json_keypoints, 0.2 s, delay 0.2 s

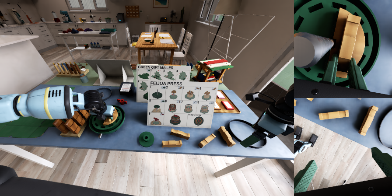R 420 -375 221, 1 0 -100, 68 -74 1, 110. L 522 290 86, 26 1 -97, 6 -100 1, 21. Base. Camera 183 10 588, 73 9 -67, 12 -99 0
{"right": {"points": [419.1, -375.0, 340.6, 375.8, -327.5, 220.2, 463.9, -423.1, 221.0]}, "left": {"points": [490.4, 288.8, 201.9, 523.1, 269.6, 86.2, 520.5, 310.5, 86.0]}, "base": [0.0, 0.0, 0.000]}

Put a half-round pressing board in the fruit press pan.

{"right": {"points": [419.0, -375.2, 340.9, 375.8, -327.7, 220.5, 463.9, -423.3, 221.3]}, "left": {"points": [490.7, 289.3, 195.4, 523.2, 276.0, 79.8, 521.3, 305.2, 79.6]}}
